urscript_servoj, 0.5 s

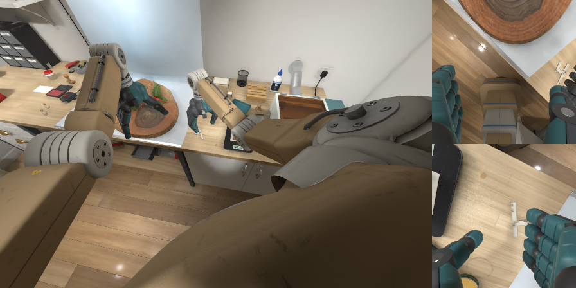R joints 37 17 67 17 -104 -64, 594 -314 90, -3 -1 -100, 38 93 -2, 74, tips 0 -51 180, 43 48 184, 14 48 184, -14 48 184, -43 48 184. L joints 71 -10 37 7 -102 117, 649 -42 230, 0 0 -100, 0 -100 0, 156, tips 0 97 180, 43 -93 183, 14 -93 183, -14 -93 183, -43 -93 183. Torso joints 624. Camera 82 -45 711, 46 -32 -83, -57 -82 0
servoj([0.6382, 0.3034, 1.1735, 0.2954, -1.8198, -1.1173]) # right
rq_move(134) # right
set_thumb([0.000, -0.051, 0.180]) # right
set_index([0.043, 0.048, 0.184]) # right
set_middle([0.014, 0.048, 0.184]) # right
set_ring([-0.014, 0.048, 0.184]) # right
set_little([-0.043, 0.048, 0.184]) # right
servoj([1.2411, -0.1730, 0.6440, 0.1209, -1.7796, 2.0501]) # left
rq_move(0) # left
set_thumb([0.000, 0.097, 0.180]) # left
set_index([0.043, -0.093, 0.183]) # left
set_middle([0.014, -0.093, 0.183]) # left
set_ring([-0.014, -0.093, 0.183]) # left
set_little([-0.043, -0.093, 0.183]) # left
set_torso([0.624])

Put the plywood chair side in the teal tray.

servoj([0.7502, 0.2273, 0.9917, 0.2214, -1.7299, -1.1949]) # right
rq_move(132) # right
set_thumb([0.000, -0.052, 0.180]) # right
set_index([0.043, 0.049, 0.184]) # right
set_middle([0.014, 0.049, 0.184]) # right
set_ring([-0.014, 0.049, 0.184]) # right
set_little([-0.043, 0.049, 0.184]) # right
servoj([1.2415, -0.1751, 0.6452, 0.1197, -1.7816, 2.0519]) # left
